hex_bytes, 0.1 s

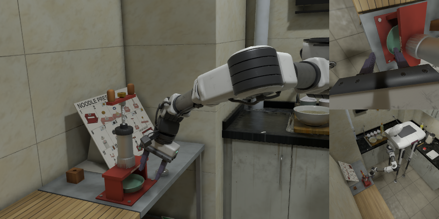R -61 420 943, -35 92 15, -84 -39 38, 50. Base. Camera 501, -1 23 97, 100 4 0

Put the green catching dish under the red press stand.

8037707288CB7F77FC8AA800800800
